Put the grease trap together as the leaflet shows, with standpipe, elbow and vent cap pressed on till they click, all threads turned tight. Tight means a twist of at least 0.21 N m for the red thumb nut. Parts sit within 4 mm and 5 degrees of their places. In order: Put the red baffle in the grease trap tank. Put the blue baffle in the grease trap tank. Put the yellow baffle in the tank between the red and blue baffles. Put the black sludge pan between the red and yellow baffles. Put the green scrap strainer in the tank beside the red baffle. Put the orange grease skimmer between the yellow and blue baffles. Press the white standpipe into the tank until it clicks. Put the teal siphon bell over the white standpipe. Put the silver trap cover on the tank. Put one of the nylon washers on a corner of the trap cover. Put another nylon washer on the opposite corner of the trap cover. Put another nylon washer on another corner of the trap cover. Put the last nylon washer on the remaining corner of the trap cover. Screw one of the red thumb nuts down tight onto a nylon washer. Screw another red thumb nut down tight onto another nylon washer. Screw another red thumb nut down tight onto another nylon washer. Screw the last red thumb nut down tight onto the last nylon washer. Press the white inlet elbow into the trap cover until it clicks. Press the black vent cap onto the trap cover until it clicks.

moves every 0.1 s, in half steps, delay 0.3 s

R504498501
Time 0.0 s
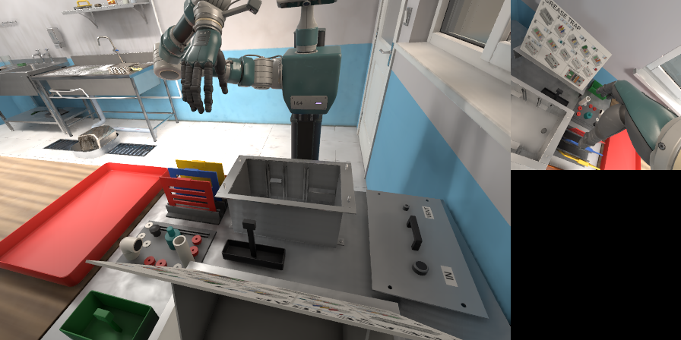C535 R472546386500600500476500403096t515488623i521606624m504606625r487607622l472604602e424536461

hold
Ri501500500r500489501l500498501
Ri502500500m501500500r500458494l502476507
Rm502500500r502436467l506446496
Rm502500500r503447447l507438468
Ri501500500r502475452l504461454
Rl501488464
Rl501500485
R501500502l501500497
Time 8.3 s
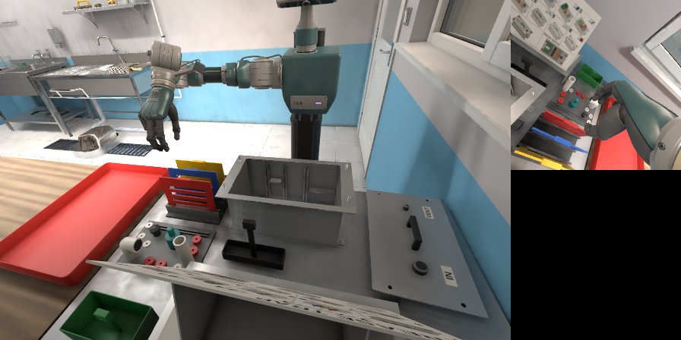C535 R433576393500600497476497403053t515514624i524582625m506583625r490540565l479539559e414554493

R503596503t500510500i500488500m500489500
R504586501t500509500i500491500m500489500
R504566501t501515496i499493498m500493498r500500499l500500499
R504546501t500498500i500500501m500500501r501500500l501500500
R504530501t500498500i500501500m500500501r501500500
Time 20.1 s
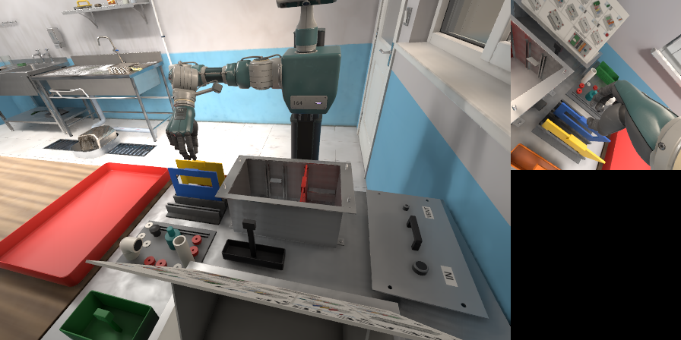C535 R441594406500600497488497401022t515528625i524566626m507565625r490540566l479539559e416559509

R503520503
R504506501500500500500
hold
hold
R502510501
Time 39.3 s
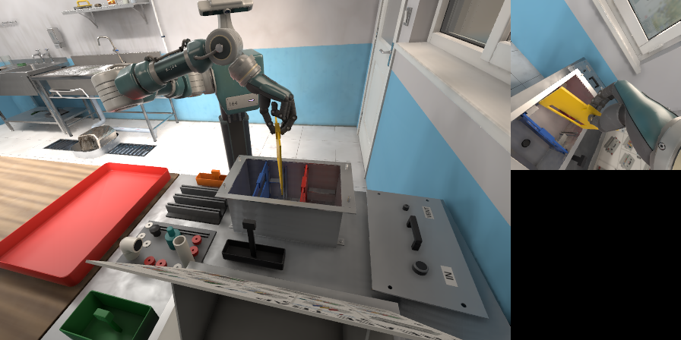C535 R506570388499599483600500498007t515535624i524557626m506558625r490543556l478542551e404542407

R505512504499500502500
R507524504501502504500
R505522504501508504500
R503510503499514502500
R501502504500522500500
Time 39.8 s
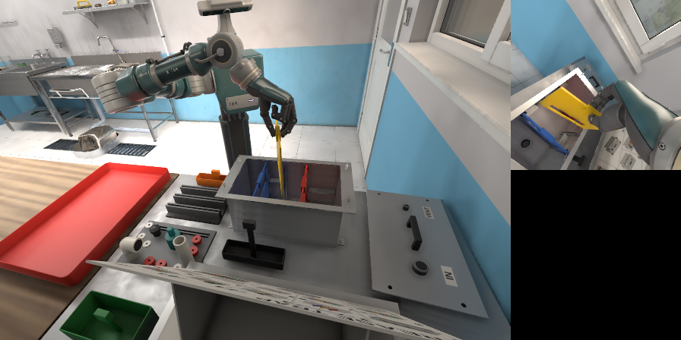C535 R507572388499598482600501498007t515535624i524557626m506558625r490543556l478542551e404543407

R503502505500528500500e499484504
R503504503500526500500
R504506501500520500500
R501516502500512500500t503516494
R501524502
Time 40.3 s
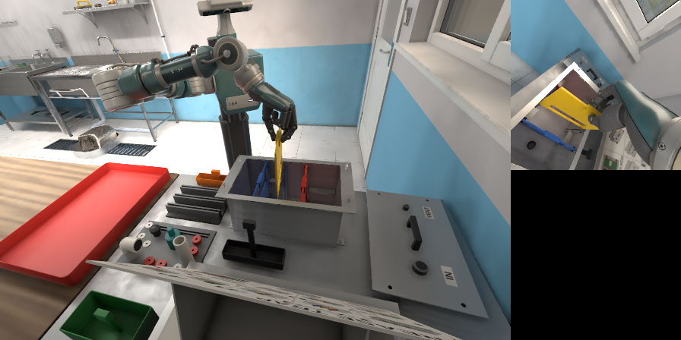C535 R507575388494598483598502480007t515535624i524557626m506558625r490543556l478542551e405541407

R501518502
R501506502
hold
hold
R499522504
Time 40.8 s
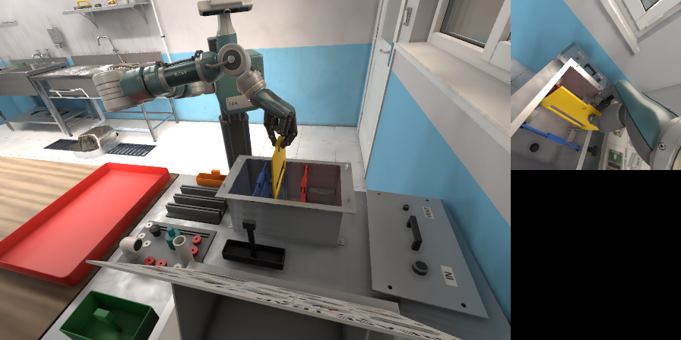C535 R507579388494598484596502473007t515535624i524557626m506558625r490543556l478542551e405542407

R499550504498498499500
R499580502e487538496
R501594502e491542495
R501602502e497546495
R501598502e499548496
R501578502e497540497
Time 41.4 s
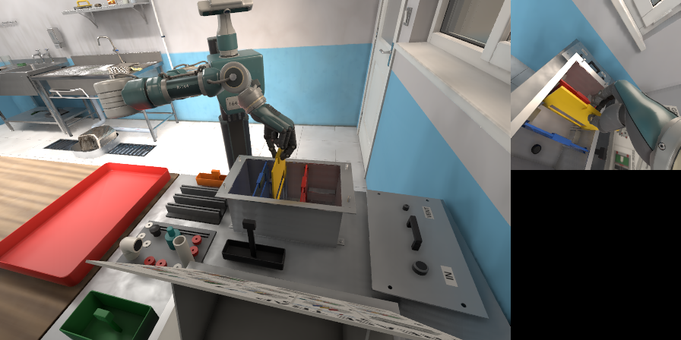C535 R507591388494598483597501474007t515535624i524557626m506558625r490543556l478542551e404546406

R501554502t501512496i499493498m500494498e501528498
R501528504t500504499i500498499m500498499
R501512504t500499500i500501500m500501500
R501500502t500499500
Rt500498500i500502500m500502500
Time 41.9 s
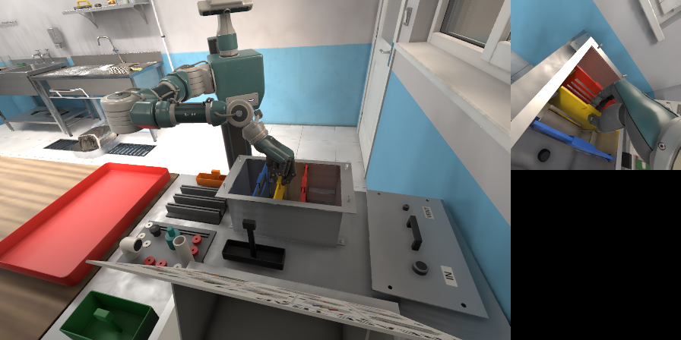C535 R507612388494598483597501474008t515535624i524557626m507558626r490543556l478542551e403556405

Rt500498500i500503500m500503500
Rt500495500i500507500m500506500r500499501l500499501
Rr500499502l501498503
Rr500498506l500498505
Rr500499504l500499503
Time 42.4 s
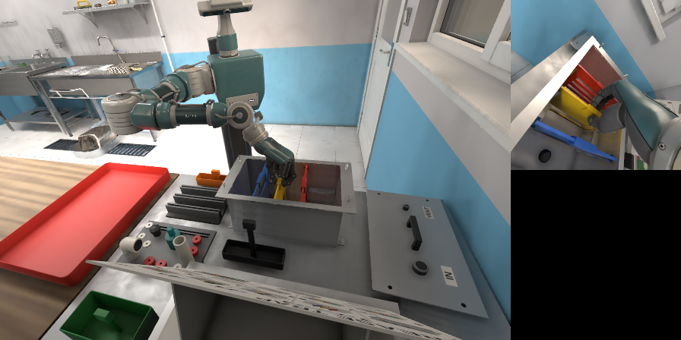C535 R507612388494598483597501474014t515532624i524560626m507561625r490543556l478542551e404557405

R501496502r500497504l500500502
R501480502r500499505l501500502
R501464502
R501458502
R501462502l500500502
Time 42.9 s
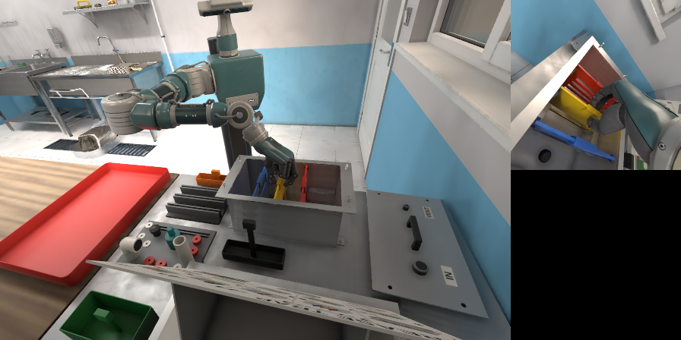C535 R507611388494598483597501474022t515528624i524566626m507565626r490540562l478540555e403557405

R501476502r500500501
Rl500500502
hold
hold
hold
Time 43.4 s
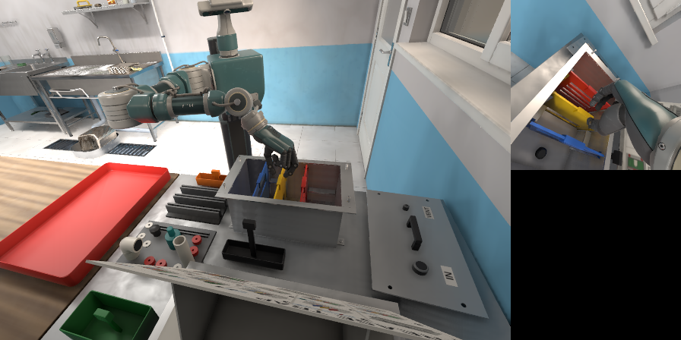C535 R507603388494598483597501474023t515528624i524566626m507565626r490540566l479539558e403553406

hold
Rt500496501i499506501m499497497
Rt500484502i497519502m498485485
Rt500470501i496531501m499479468
Rt500465498i493533497m501483456
Rt500474496m501492468
Ri495510497m501500482
